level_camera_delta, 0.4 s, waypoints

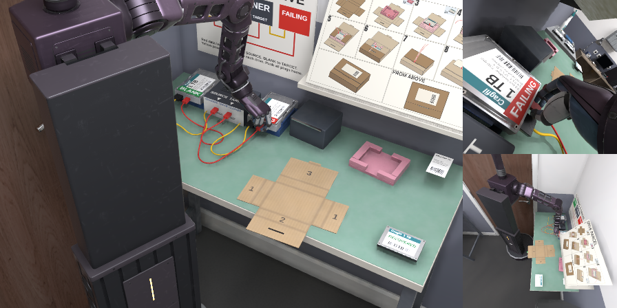R 69 1095 1370, 0 100 0, 85 0 -52, 11, tips 13 29 104, 20 52 105, 5 52 105, -9 36 47, -18 35 43. Base. Camera 1138, -1 66 75, 100 1 0

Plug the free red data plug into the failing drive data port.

R502500498500500500505t500497500i500503500m500503500r500500500l501499501 B500500500
